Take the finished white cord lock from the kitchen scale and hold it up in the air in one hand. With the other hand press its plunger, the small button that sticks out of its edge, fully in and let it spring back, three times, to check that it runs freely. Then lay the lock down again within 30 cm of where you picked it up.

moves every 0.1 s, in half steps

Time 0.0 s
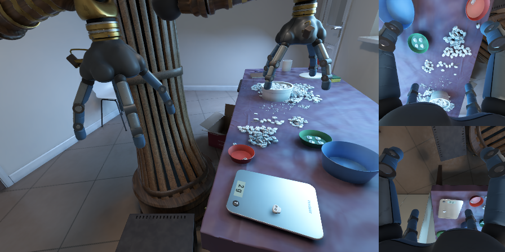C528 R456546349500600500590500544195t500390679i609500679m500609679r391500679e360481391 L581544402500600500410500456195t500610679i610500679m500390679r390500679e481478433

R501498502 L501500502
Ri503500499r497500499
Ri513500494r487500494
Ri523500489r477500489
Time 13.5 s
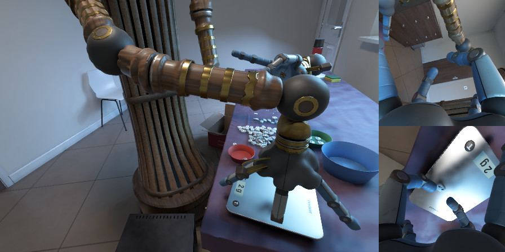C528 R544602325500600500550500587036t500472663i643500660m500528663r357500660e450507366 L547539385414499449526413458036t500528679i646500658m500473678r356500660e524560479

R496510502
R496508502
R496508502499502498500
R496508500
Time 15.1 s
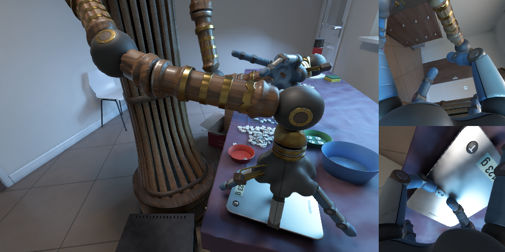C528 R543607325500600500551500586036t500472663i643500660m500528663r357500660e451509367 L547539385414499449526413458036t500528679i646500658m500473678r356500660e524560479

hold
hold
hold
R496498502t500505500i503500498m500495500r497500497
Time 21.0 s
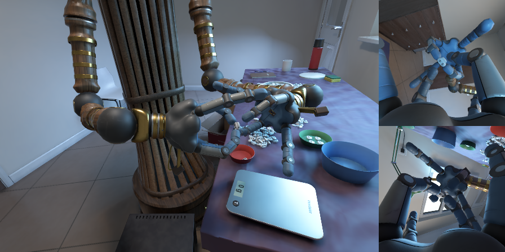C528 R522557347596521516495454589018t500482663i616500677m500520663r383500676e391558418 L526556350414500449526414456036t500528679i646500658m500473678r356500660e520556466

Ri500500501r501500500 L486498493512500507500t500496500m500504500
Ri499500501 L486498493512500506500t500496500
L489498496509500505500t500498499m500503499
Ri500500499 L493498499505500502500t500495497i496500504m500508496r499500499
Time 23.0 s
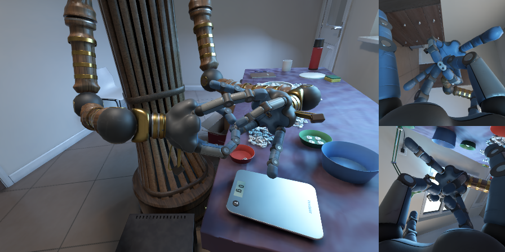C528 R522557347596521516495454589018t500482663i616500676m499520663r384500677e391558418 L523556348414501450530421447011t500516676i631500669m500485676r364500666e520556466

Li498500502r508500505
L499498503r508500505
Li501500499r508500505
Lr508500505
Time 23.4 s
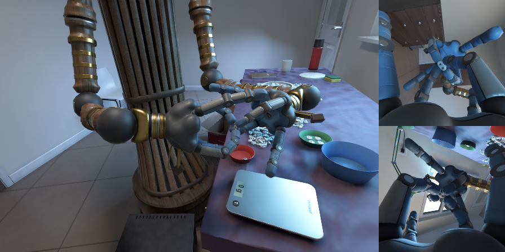C528 R522557347596521516495454589018t500482663i616500676m499520663r384500677e391558418 L523556348414501450530421447011t500516677i629500671m500485676r374500672e520556466

L501500502i497500502r508500504
Ri499500501m502487491 Li496500502
L500500504
Lr504500502
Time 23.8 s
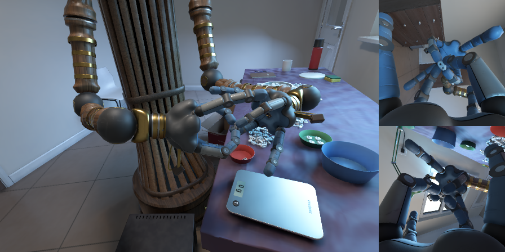C528 R522557347596521516495454589018t500482663i615500677m501520663r384500677e391558418 L523556348414501450530421447011t500516677i625500673m500485676r381500676e520556466

Li496500502
Li495500502
hold
Li496500502
Li495500502
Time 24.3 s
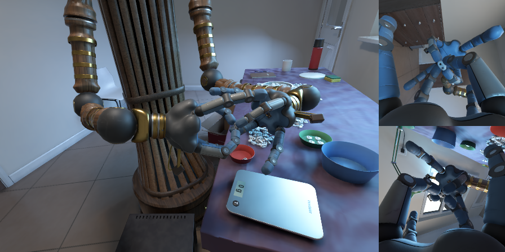C528 R522557347596521516495454589018t500482663i615500677m501520663r384500677e391558418 L523556348414501450530421447011t500516677i620500675m500485676r384500677e520556466

hold
hold
Lt500496498i501500500m500507497
Lt500499500i503500499m500501500
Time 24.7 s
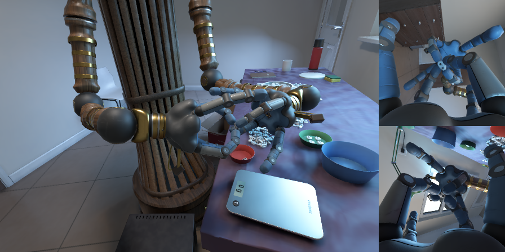C528 R522557347596521516495454589018t500482663i615500677m501520663r384500677e391558418 L523556348414501450530421447011t500516677i615500677m500485676r384500677e520556466

Lt500501500i502500499m500499500
Lt500501499m500499499
Lt500501499m500499499
Lt500501499m500499499
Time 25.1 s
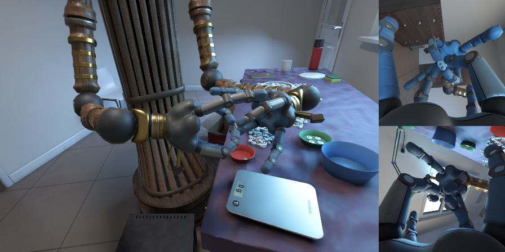C528 R522557347596521516495454589018t500482663i615500677m502520663r384500677e391558418 L523556348414501450530421447017t500520677i618500676m501483677r384500677e520556466

Rm498487491
hold
hold
hold
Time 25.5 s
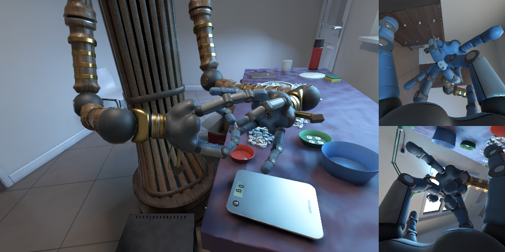C528 R522557347596521516495454589018t500482663i615500677m500520663r384500677e391558418 L523556348414501450530421447019t500521677i618500676m501482676r384500677e520556466

hold
L500496500
hold
Lt500499499
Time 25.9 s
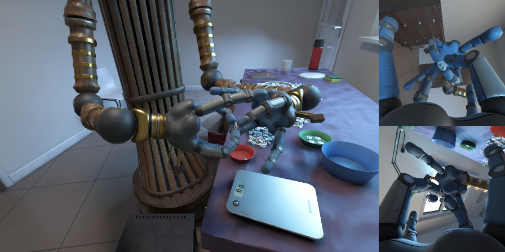C528 R522557347596521516495454589018t500482663i615500677m499520663r384500677e391558418 L523556348414501450530421447019t500521677i618500676m501482676r384500677e520556466

Lt500499500
hold
hold
Lt500504502i528500481m499500503r470500480
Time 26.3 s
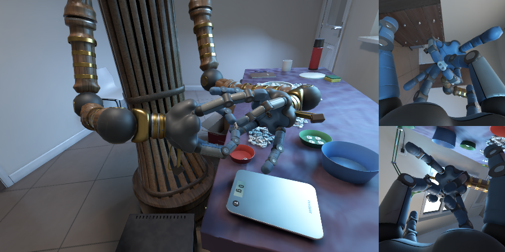C528 R522557347596521516495454589018t500482663i615500677m499520663r384500677e391558418 L523556348414501450530421447019t500520677i618500676m501482676r384500677e520556466

hold
Lm500502502
Li508500494m500505500
Lm500506499
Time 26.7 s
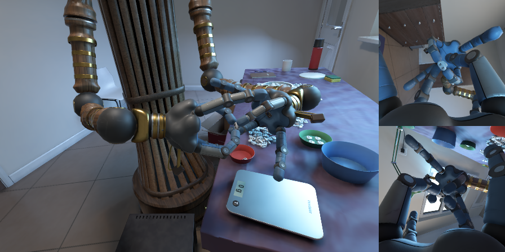C528 R522557347596521516495454589018t500482663i615500677m499520663r384500677e391558418 L523556348414501450530421447021t500524679i645500658m500483679r355500658e520556466

Lm500506499
Rm502487491 Lt500497499i499500501m500505497r500500501
Lt500492496i494500505m500511493r504500504
Lt500488494i493500506m500517489r508500506
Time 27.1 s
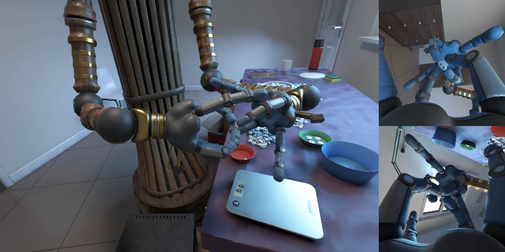C528 R522557347596521516495454589018t500482663i615500677m499520663r384500677e391558418 L523556348414501450530421447016t500521678i645500659m500486679r355500658e520556466

L501496502i492500506r508500506
Li492500506m500517490r508500506
Li492500506r508500506
Lt500494497i492500505r508500505
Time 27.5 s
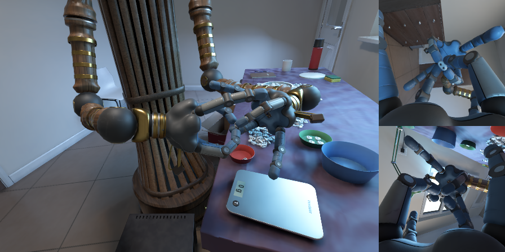C528 R522557347596521516495454589018t500482663i615500677m499520663r384500677e391558418 L523556348414501450530421447011t500518676i636500665m500487678r364500665e520556466

Li492500505r508500505
Rm504487491 L501498502i492500505r508500505
Li492500505r508500505
L502498504i491500505r509500505
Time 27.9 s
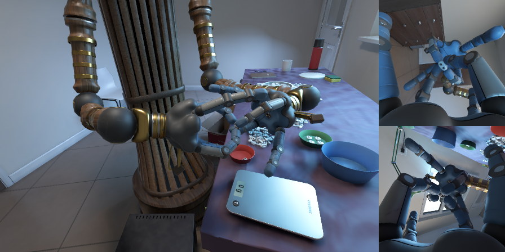C528 R522557347596521516495454589018t500482663i615500677m499520663r384500677e391558418 L523556348414501450530421447011t500518676i626500672m500488678r374500672e519556466

Li492500504r508500504
hold
Li496500502m499516490r504500502
L501498502
hold
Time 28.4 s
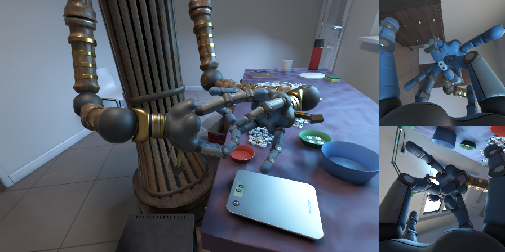C528 R522557347596521516495454589018t500482663i615500677m500520663r384500677e391558418 L523557348414501450530421447011t500518677i616500677m501488678r384500677e519556466

L502498504
hold
hold
hold
Lt500497498m499508495
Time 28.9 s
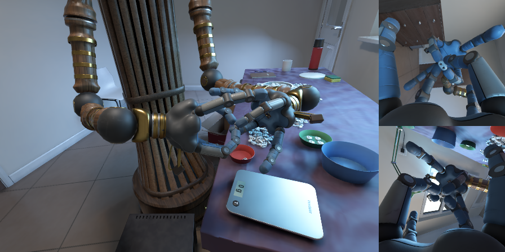C528 R522557348596521516495454589018t500482663i615500677m500520664r384500677e391558418 L523557348414501450530421447011t500518677i616500677m501488678r384500677e519557466

Lt500499500m500501500
Lt500501500m500499500
Lt500501499m500499499
Lt500502499m500500498
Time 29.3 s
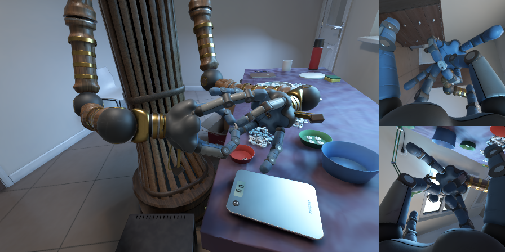C528 R522557347596521516495454589018t500482663i615500677m503520663r384500677e391558418 L523557348414501450530421447017t500521677i616500677m501484679r384500677e520557466

Rm499487491 Lt500502500m500499499
Lt500506501i513500493m499492499r487500493
Lt500505502i519500490m499490500r483500491
Rm498487491 Lt500503502i523500485m499493501r483500490
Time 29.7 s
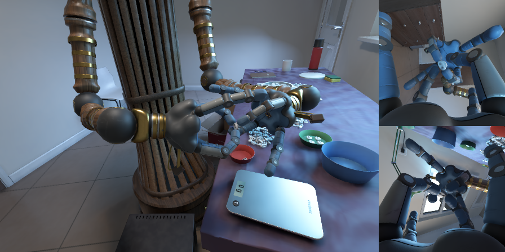C528 R522557347596521516495454589018t500482663i615500677m503520663r384500677e391558418 L523557348414501450530421447028t500526678i627500672m500478678r374500672e520557466

Lt500499501r484500489
Li506500495r486500489
Li505500496
L500496500r494500495
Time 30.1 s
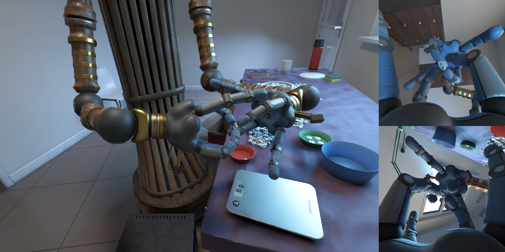C528 R522557347596521516495454589018t500482663i615500677m502520663r384500677e391558418 L523557348414501450530421447030t500525679i637500665m500475679r357500660e520557466

Li505500496
Rm498487491 L500496500i505500496
Li505500496
Li505500495
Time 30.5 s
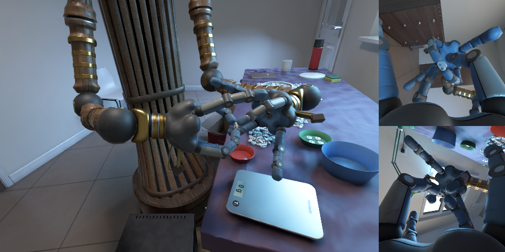C528 R522557347596521516495454589018t500482663i615500677m500520664r384500677e391558418 L523556348414501450530421447030t500525679i642500661m500475679r354500658e520556466

hold
Li504500496
Lt500499500i504500496m500502499
L501496502t500495498i503500498m500508497r503500503
Lt500499499i504500496m500502499r501500500
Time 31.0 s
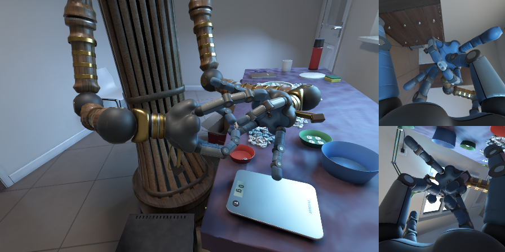C528 R522557347596521516495454589018t500482663i615500677m499520663r384500677e391558418 L523556348414501450530421447029t500524679i642500661m500476678r354500658e520556466

Lt500495498i502500498m500507497r503500503
Lt500500501i502500498m500500501r499500499
Lt500497499i497500503m500505498r499500499
Lt500503502i502500498m500496503r496500496
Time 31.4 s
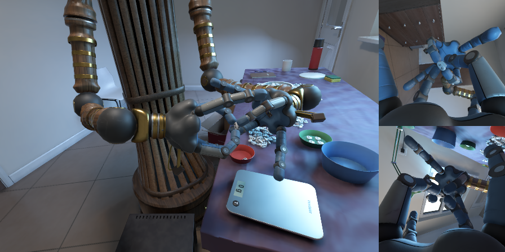C528 R522557347596521516495454589018t500482663i615500677m499520663r384500677e391558418 L523556348414501450530421447020t500521678i644500659m500481677r357500661e520556466

Lm500496502r496500496
Rt500508495m501486490 Li502500498m500495502
Lt500496500m500504500r496500496
Lt500495500m500505500
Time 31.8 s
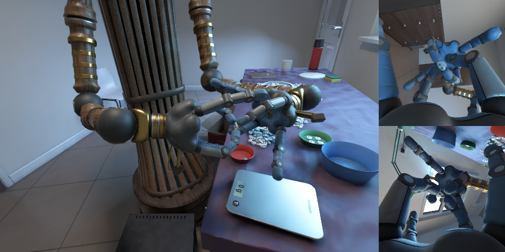C528 R522557347596521516495454589018t500482663i615500677m500519663r384500677e391558418 L523556348414501450530421447026t500523679i642500661m500477679r358500661e520556466

Lt500495500m500505500
Lt500495500m500505500
Lt500499499m500501499
L499500503t500495497i501500499m500508496r497500497
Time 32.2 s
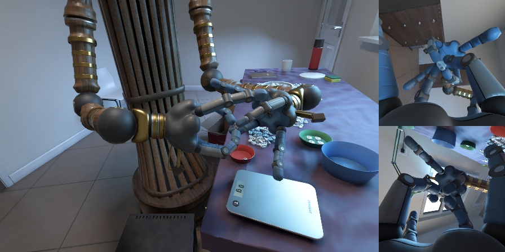C528 R522557347596521516495454589018t500482664i615500677m500519663r384500677e391558418 L523556348414501450530421447016t500518680i643500660m500482680r359500662e520556466

Rt500509493m501488491 Lt500491494i497500502m500514491r501500501
Lt500488493i493500505m500518489r505500504
Li492500506m500516491r507500505
Li495500504r507500505
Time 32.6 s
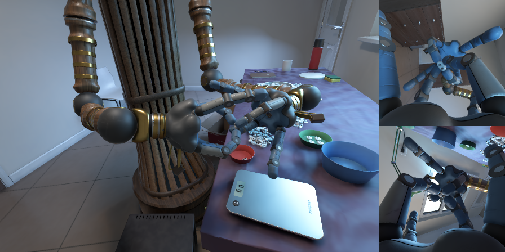C528 R522557348596521516495454589018t500482664i615500677m500519663r384500677e391558418 L523556348414501450530421447011t500515677i632500669m500485677r364500666e520556466

Li498500501r508500505
Lt500491495r508500505
Li500500499r508500505
Li502500498r508500504
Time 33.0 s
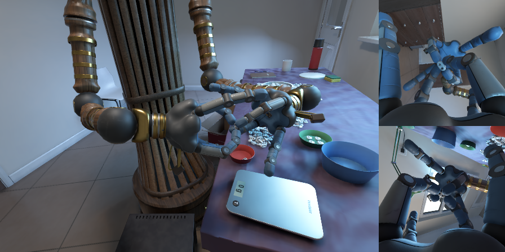C528 R522557347596521516495454589018t500482664i615500677m501519663r384500677e391558418 L523556348414501450530421447011t500515677i625500673m500485678r373500672e520556466

L500500504
Li505500497r505500502
Lr506500502
Rm499488492
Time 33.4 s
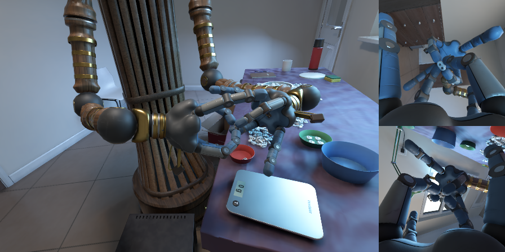C528 R522557348596521516495454589018t500482664i615500677m501519663r384500677e391558418 L523556348414501450530421447011t500515677i625500674m500485678r380500675e520556466

hold
hold
hold
L499500503
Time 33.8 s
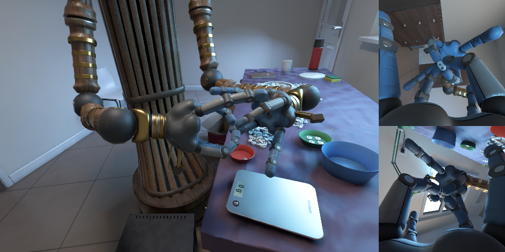C528 R522557347596521516495454589018t500482664i615500677m500519664r384500677e391558418 L523556348414501450530421447011t500516678i629500671m500485677r384500676e520556466

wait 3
Lt500495497m500507496
Lt500499500m500500501
Lt500501500m500499500
Lt500501500m500498500
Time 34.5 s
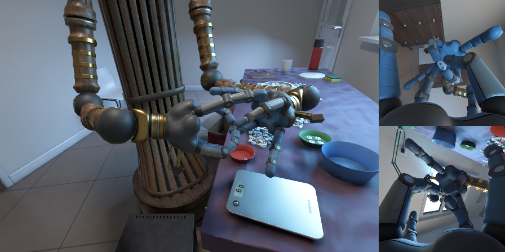C528 R522557347596521516495454589018t500482664i615500677m501519664r384500677e391558418 L523556348414500450530421447015t500518679i629500671m500484678r384500676e520556466

Lt500501499m500498499
Lt500501499i501500499m500497500r498500499
Lt500508499i508500494m500491500r487500493
Lt500509499i507500495m500491501r483500491
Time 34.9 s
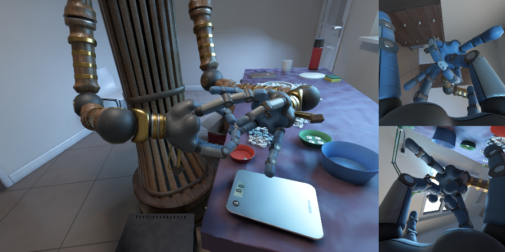C528 R522557347596521516495454589018t500482663i615500677m500519664r384500677e391558418 L523556348414501450530421447023t500522678i628500671m500480678r381500675e520556466

Lt500507500i515500489r479500487
L501498502t500502501m500496501r486500491
Lt500499501i507500494r490500493
Li505500496r493500495
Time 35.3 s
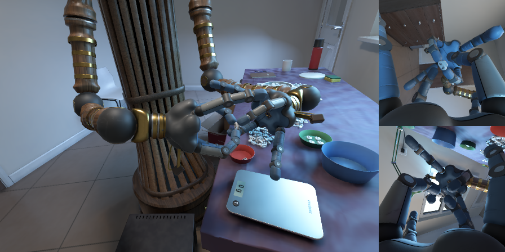C528 R522557347596521516495454589018t500482663i615500677m500519664r384500677e391558418 L523557348414501450530421447036t500528679i639500664m500473679r359500662e520556466

L501496502i505500496r494500495
L500494500i508500493
Li505500495
hold
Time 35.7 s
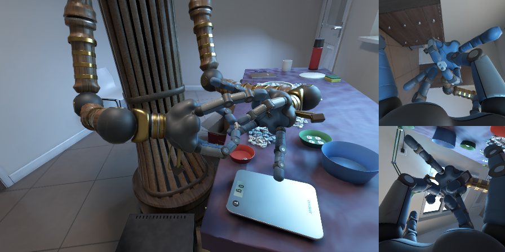C528 R522557347596521516495454589018t500482663i615500677m500519664r384500677e391558418 L523556348414501450530421447035t500528679i645500658m500473679r355500658e520556466

Li501500499
hold
L501498502
Rt500507494m500489493r500500501 L507498506
Rt500506495m500491494 L518498514
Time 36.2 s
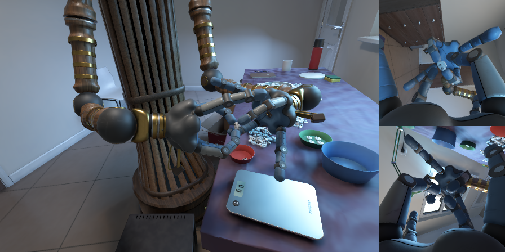C528 R522557347596521516495454589018t500482663i615500677m500519664r384500677e391558418 L523556348414501450530421447035t500528679i646500657m500473679r354500658e520556466

R504500503497500504500m500492494 L532496525
R507504501494500510500t500505496m500492494r501500500 L546494536
R513510500489498519500m500493495 L558492548
R518516500483496526500t500504497 L563490559
